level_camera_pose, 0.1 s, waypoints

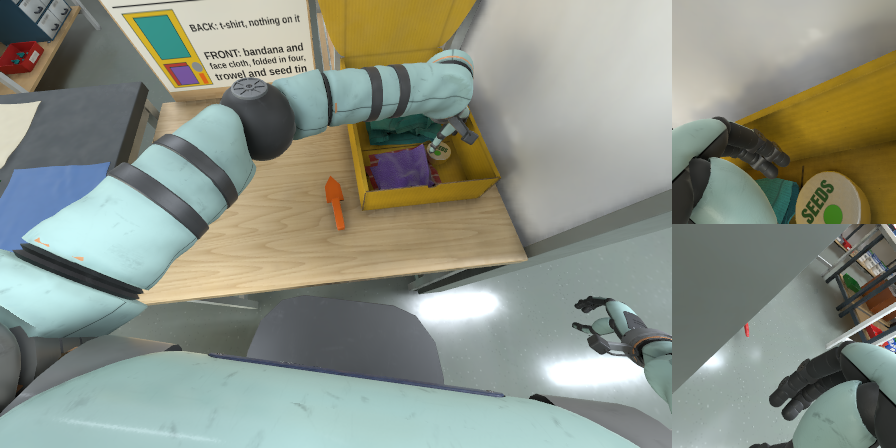R 513 547 6, 0 100 -1, 57 1 82, 30, tips 13 18 105, 18 61 106, 3 61 106. L 241 428 390, 0 100 -1, -73 0 -69, 67, tips 13 0 104, 18 -79 106, 3 -79 105. Base. Head 7 55. Camera 1270, -2 92 38, 100 3 0
R628637252500600499557501582030t500500500i500500500m500500500 L560607347500600499427500431067t500500500i500500500m500500500 B500500500 E500500

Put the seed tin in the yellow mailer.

R628637252500600499556501583031 L558605349500600499427500431067
